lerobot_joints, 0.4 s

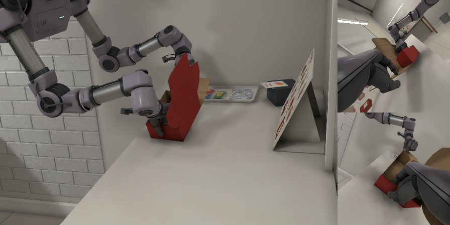R joints 18 0 89 55 -97 -75, 489 -97 40, 1 31 -95, 5 95 31, 0, tips 16 33 124, 21 50 124, 5 46 63, -12 43 56, -28 40 51. L joints 12 18 103 77 -81 -69, 506 170 117, 27 -42 -86, -13 87 -47, 7, tips 15 -29 124, 21 -58 125, 5 -44 73, -11 -40 64, -27 -38 58. Torso joints 477. Base. Camera 931 -1390 588, -29 90 -34, 96 28 -8
{"right_j1.pos": 18.3, "right_j2.pos": -0.3, "right_j3.pos": 88.5, "right_j4.pos": 55.2, "right_j5.pos": -97.4, "right_j6.pos": -74.5, "right_grip.pos": 0, "right_thumb_x.pos": 15.5, "right_thumb_y.pos": 33.0, "right_thumb_z.pos": 123.8, "right_index_x.pos": 20.6, "right_index_y.pos": 49.7, "right_index_z.pos": 124.4, "right_middle_x.pos": 5.0, "right_middle_y.pos": 45.6, "right_middle_z.pos": 62.8, "right_ring_x.pos": -11.8, "right_ring_y.pos": 42.6, "right_ring_z.pos": 55.6, "right_little_x.pos": -27.8, "right_little_y.pos": 40.3, "right_little_z.pos": 50.9, "left_j1.pos": 11.9, "left_j2.pos": 18.0, "left_j3.pos": 103.5, "left_j4.pos": 77.5, "left_j5.pos": -80.8, "left_j6.pos": -69.2, "left_grip.pos": 7, "left_thumb_x.pos": 15.0, "left_thumb_y.pos": -28.9, "left_thumb_z.pos": 124.4, "left_index_x.pos": 21.4, "left_index_y.pos": -58.2, "left_index_z.pos": 125.1, "left_middle_x.pos": 5.0, "left_middle_y.pos": -43.7, "left_middle_z.pos": 72.9, "left_ring_x.pos": -11.3, "left_ring_y.pos": -40.1, "left_ring_z.pos": 64.3, "left_little_x.pos": -27.1, "left_little_y.pos": -37.8, "left_little_z.pos": 58.0, "t1.pos": 477.0, "forward.pos": 0.0, "left.pos": 0.0, "turn_left.pos": 0.0}

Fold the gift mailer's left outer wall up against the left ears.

{"right_j1.pos": 18.3, "right_j2.pos": -0.4, "right_j3.pos": 88.4, "right_j4.pos": 55.1, "right_j5.pos": -97.5, "right_j6.pos": -74.7, "right_grip.pos": 0, "right_thumb_x.pos": 16.6, "right_thumb_y.pos": 49.0, "right_thumb_z.pos": 117.8, "right_index_x.pos": 19.6, "right_index_y.pos": 35.7, "right_index_z.pos": 117.4, "right_middle_x.pos": 5.0, "right_middle_y.pos": 45.5, "right_middle_z.pos": 63.0, "right_ring_x.pos": -11.6, "right_ring_y.pos": 42.3, "right_ring_z.pos": 55.9, "right_little_x.pos": -27.3, "right_little_y.pos": 39.5, "right_little_z.pos": 51.4, "left_j1.pos": 21.5, "left_j2.pos": 21.6, "left_j3.pos": 86.3, "left_j4.pos": 94.4, "left_j5.pos": -86.6, "left_j6.pos": -78.5, "left_grip.pos": 13, "left_thumb_x.pos": 15.4, "left_thumb_y.pos": -26.7, "left_thumb_z.pos": 123.8, "left_index_x.pos": 21.5, "left_index_y.pos": -65.5, "left_index_z.pos": 126.1, "left_middle_x.pos": 5.0, "left_middle_y.pos": -43.7, "left_middle_z.pos": 73.9, "left_ring_x.pos": -11.4, "left_ring_y.pos": -40.1, "left_ring_z.pos": 66.3, "left_little_x.pos": -27.1, "left_little_y.pos": -37.8, "left_little_z.pos": 60.0, "t1.pos": 476.9, "forward.pos": 0.0, "left.pos": 0.0, "turn_left.pos": 0.0}
